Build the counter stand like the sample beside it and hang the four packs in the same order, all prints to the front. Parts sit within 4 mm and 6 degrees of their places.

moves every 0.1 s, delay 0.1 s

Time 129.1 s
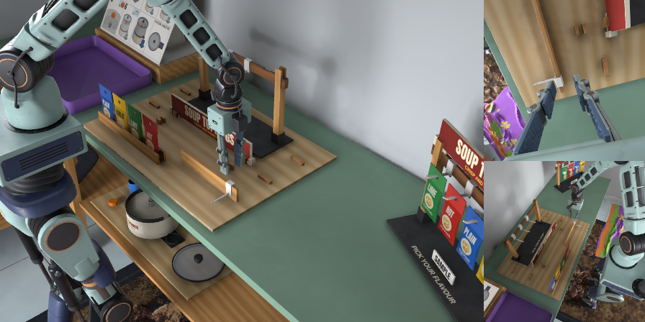C537 R495739562503600503575496567035e442599543

Re501501500
hold
hold
R500506500499500500493
R500514500
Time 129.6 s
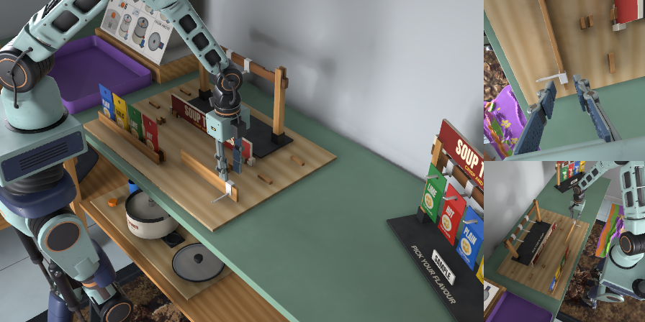C537 R494741560503600502574496567035e442600543

R500520500
R500521500
R500518500
R500513500501500500481
R500507500
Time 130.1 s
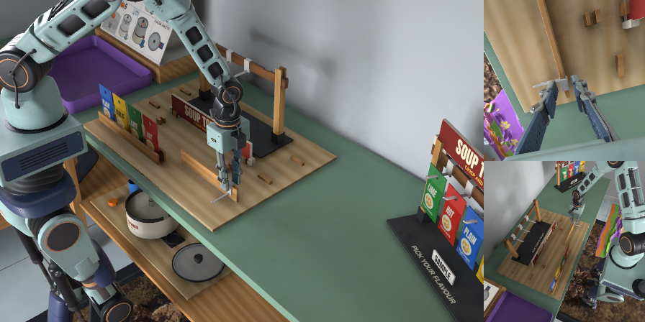C537 R494750560503600501574497567028e448606544

hold
hold
R500497500
R500487500500500500494
R500475501
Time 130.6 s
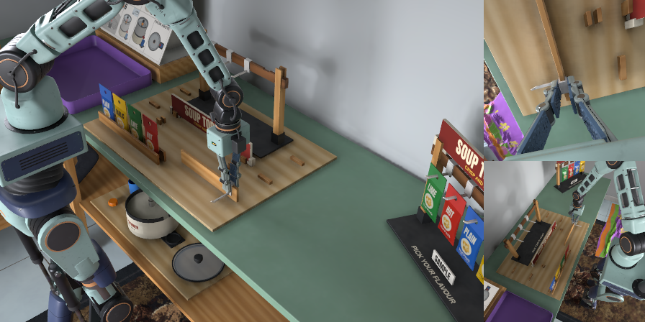C537 R494752560503600502574497567014e448607544

R500459507e479476498
R501448514e473471500
R501444524500500500500e472472507
R502447535e475476513
R504450541501500500500
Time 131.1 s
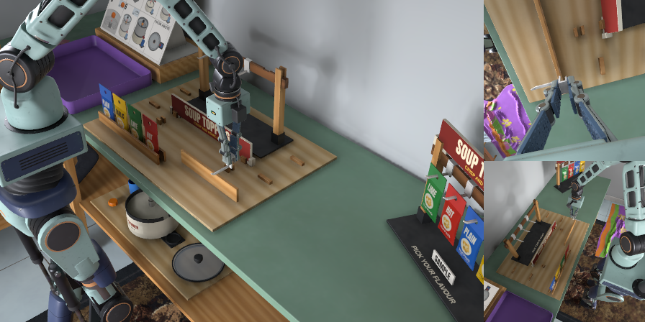C537 R495729566504600502574496567014e436594545

R506452544
R510458546501500500504
R514463551501499499500
R519472554
R523479556501500499500e517514521
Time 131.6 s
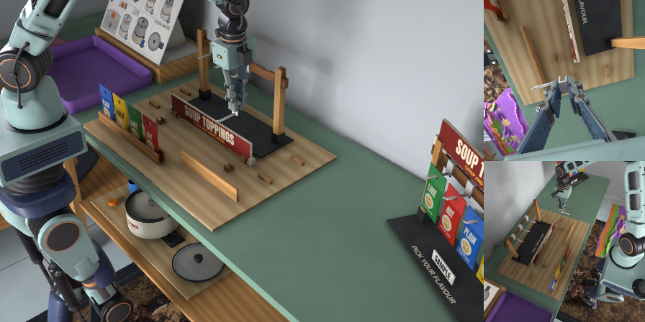C537 R498706588504600503574495567014e429587555

R527486558
R529491557501500499500
R528494554
R526494549501500498500
R519495536
